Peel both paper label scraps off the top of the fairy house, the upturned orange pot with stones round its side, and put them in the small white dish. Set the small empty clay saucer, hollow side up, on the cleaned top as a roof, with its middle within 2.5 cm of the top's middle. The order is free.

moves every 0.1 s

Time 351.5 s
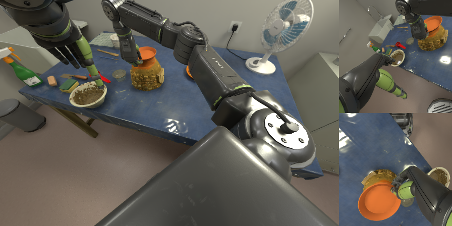C556 R461586392510574566495567426000t516540624i522554625m505555625r488547620l472552609e516546343 L447550317500600500561500420096t515512623i521394624m504394625r487393622l472396602e402511249

R504506506500485499500
R503507505500488500500r500498499
R501507504501492500500
R500503502
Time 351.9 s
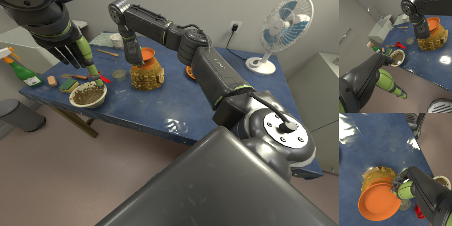C556 R462589395498574567508567426000t516540624i522554625m505555625r488547620l472552609e519548344 L447550317500600500561500420096t515512623i521394624m504394625r487393622l472396602e402511249

R500500499
R500498498
hold
R500499498
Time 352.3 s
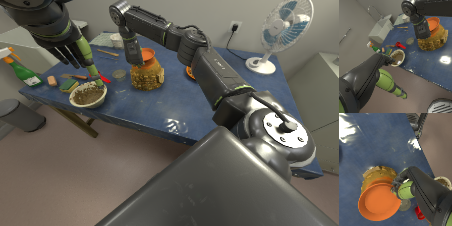C556 R462590396498574567509567426000t516540624i522554625m505555625r488547620l472552609e519549344 L447550317500600500561500420096t515512623i521394624m504394625r487393622l472396602e402511249

R501503497
R502508497
R502509497
R501506498
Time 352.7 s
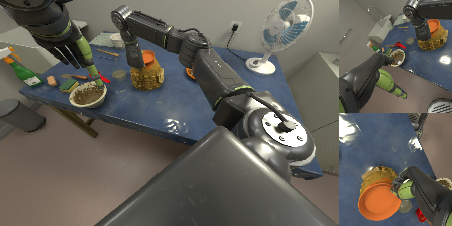C556 R462593395498574567509567426000t516540624i522554625m505555625r488547620l472552609e520550344 L447550317500600500561500420096t515512623i521394624m504394625r487393622l472396602e402510249

R500503498
R500502498
Ri497479489m499488493r500500501
hold
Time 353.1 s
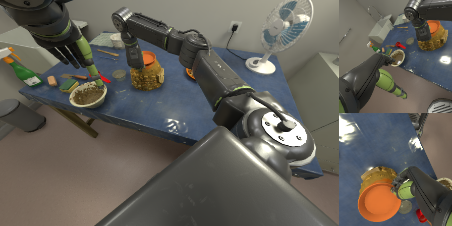C556 R462594395498574567509567426000t516540624i522554625m503554625r488545620l472552609e520551344 L447550317500600500561500420096t515512623i521394624m504394625r487393622l472396602e402511249

Rr500502501
Rm502489494r500504502
R500499499500500500500t501526488i498484493m502492496r500503501
Rt500509497i499495498m501497499r500499500
